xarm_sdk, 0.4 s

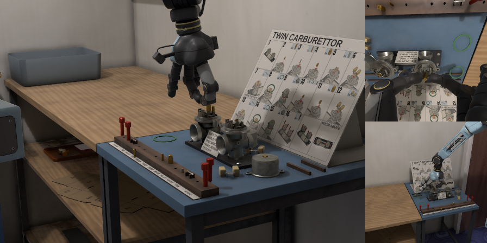R 759 171 917, 17 -5 -98, 26 97 -1, 13, tips 0 -19 158, 30 124 157, 0 17 160, -30 122 160. Base. Camera -172 -953 1232, 59 77 -24, 79 -62 -3
arm.set_servo_cartesian([758.8, 171.5, 916.8, -179.7, 10.0, 165.0])
arm.set_gripper_position(73)
arm.move_thumb(0.0, -19.4, 158.1)
arm.move_index(30.3, 123.8, 157.3)
arm.move_middle(0.0, 16.9, 160.1)
arm.move_ring(-30.3, 121.6, 159.8)
base.move(0.0, 0.0, 0.0)

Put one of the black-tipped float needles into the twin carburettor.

arm.set_servo_cartesian([762.4, 169.0, 929.5, -180.0, 0.1, 165.0])
arm.set_gripper_position(75)
arm.move_thumb(0.0, -19.3, 158.1)
arm.move_index(30.3, 124.2, 156.9)
arm.move_middle(0.0, 17.4, 159.6)
arm.move_ring(-30.3, 125.0, 156.4)
base.move(-0.1, 0.0, 0.0)
